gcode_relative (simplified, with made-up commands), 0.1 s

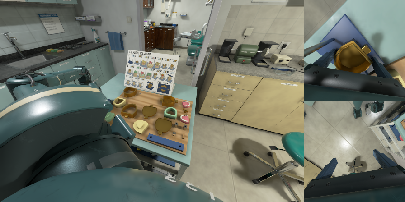R 384 -244 326, 0 0 -100, 0 100 0, 110. L 135 767 38, 0 1 -100, 94 -34 0, 106. Base. Head 50 40. Camera 83 66 515, 49 59 -65, 77 -64 0

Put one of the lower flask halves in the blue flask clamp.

T2 G91 G1 X0.0 Y0.0 Z0.0 A0.0 B0.0 C0.0 S110.0
